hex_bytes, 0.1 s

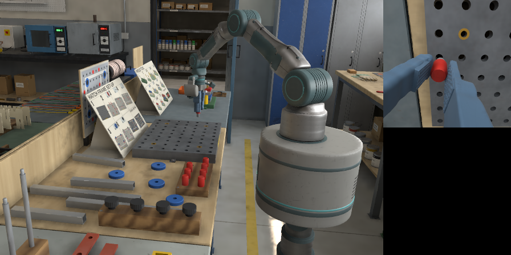R 43 483 1798, 0 100 -1, -39 -1 -92, 22. Base. Camera 598, 1 31 95, 100 -2 0

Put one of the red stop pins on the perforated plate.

8047F683F800800800DE4800800800
